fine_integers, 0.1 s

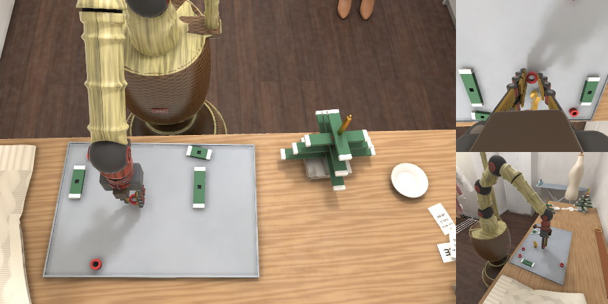R 602 -32 56, 0 0 -100, 0 -100 0, 25. Base. Camera 954 174 1080, -43 5 -90, 3 100 4
60160,-3218,5560,31378,32,66,2493,0,0,0

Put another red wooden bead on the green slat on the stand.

59171,336,8785,31401,332,91,0,-3,4,2
